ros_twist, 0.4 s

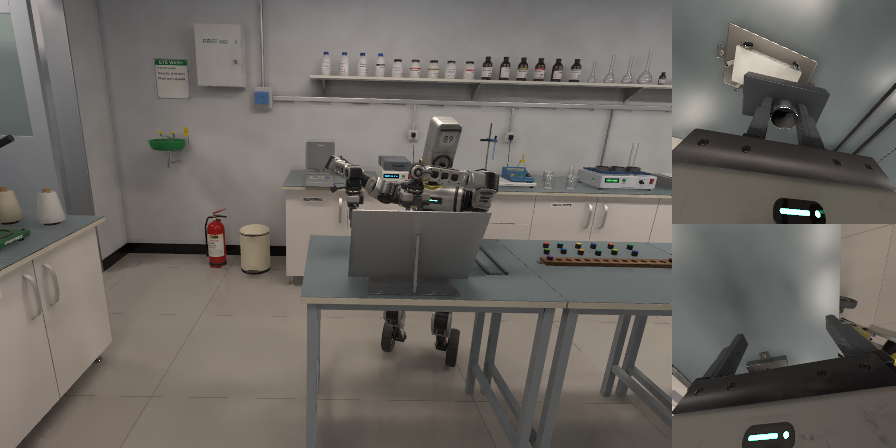R 422 -282 107, 0 0 -100, -93 -36 0, 110. L 417 -22 135, 0 0 -100, -48 88 0, 33. Base. Camera 2043 230 605, -90 -32 -29, -35 94 3

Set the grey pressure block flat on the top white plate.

right_twist: {linear: {x: 0.000, y: 0.000, z: 0.000}, angular: {x: 0.00, y: 0.00, z: 0.00}}
right_gripper: {position: 0.110}
left_twist: {linear: {x: 0.010, y: -0.087, z: -0.033}, angular: {x: 0.01, y: -0.01, z: -0.30}}
left_gripper: {position: 0.020}
cmd_vel: {linear: {x: 0.000, y: 0.000}, angular: {z: 0.000}}
